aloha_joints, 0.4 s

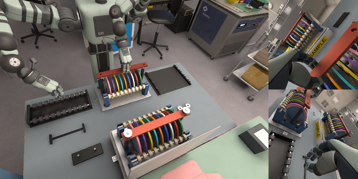R joints 163 63 9 105 34 -37 -103, 447 -349 178, 0 0 -100, 54 84 0, 13, tips 13 26 104, 20 51 105, 5 52 105, -9 33 55. L joints 144 2 64 124 60 0 28, 415 0 202, 0 1 -100, -100 0 0, 27, tips 13 -17 104, 20 -56 105, 6 -56 105, -8 -35 50. Torso joints 766. Base. Camera 940 -224 734, -55 32 -77, 41 91 9
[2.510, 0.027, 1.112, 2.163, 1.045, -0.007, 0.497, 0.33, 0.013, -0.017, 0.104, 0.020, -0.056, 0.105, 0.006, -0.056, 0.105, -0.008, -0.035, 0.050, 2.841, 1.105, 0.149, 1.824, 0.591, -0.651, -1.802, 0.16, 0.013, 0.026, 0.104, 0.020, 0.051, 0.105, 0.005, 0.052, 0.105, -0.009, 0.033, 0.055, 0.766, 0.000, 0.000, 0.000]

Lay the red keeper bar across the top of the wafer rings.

[2.494, 0.013, 1.103, 2.170, 1.042, 0.017, 0.513, 0.15, 0.013, -0.023, 0.103, 0.019, -0.053, 0.104, 0.005, -0.054, 0.104, -0.008, -0.035, 0.050, 2.841, 1.105, 0.149, 1.825, 0.592, -0.650, -1.802, 0.16, 0.013, 0.026, 0.104, 0.020, 0.051, 0.105, 0.005, 0.052, 0.106, -0.009, 0.034, 0.054, 0.766, 0.000, 0.000, 0.000]
